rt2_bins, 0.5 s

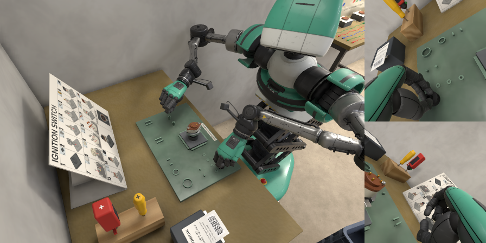R 597 -126 110, 59 14 -79, 64 51 57, 1, tips 18 35 106, 18 59 108, 6 44 74, -10 40 66, -21 39 59. L 506 140 43, -1 0 -100, -97 -26 1, 2, tips 15 -39 123, 24 -59 125, 7 -55 124, -9 -40 58, -21 -40 52. Base. Camera 853 441 745, -33 -58 -74, -87 49 0

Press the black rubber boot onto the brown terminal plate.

0 128 128 128 128 128 128 254 128 128 128 128 128 128 128 128 128 128 128 128 128 128 128 128 128 134 128 128 128 255 128 128 128 128 129 127 128 128 128 127 127 127 128 127 127 128 128 128
